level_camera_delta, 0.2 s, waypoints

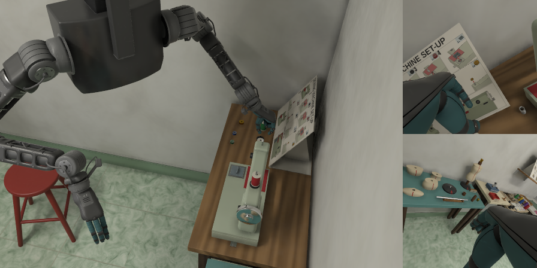R -315 1086 736, 0 100 0, 52 0 -86, 96, tips 15 -12 123, 21 106 124, 4 106 125, -13 107 122. L 305 1204 1312, 1 100 -1, -99 1 13, 15, tips 15 -26 125, 16 -68 126, 6 -44 75, -10 -40 66. Base. Camera 1355, 1 68 73, 100 -2 0

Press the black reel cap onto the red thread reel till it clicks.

R500500500 L506536545500497500499t500500500i500500500m500500500r500500500 B500500500
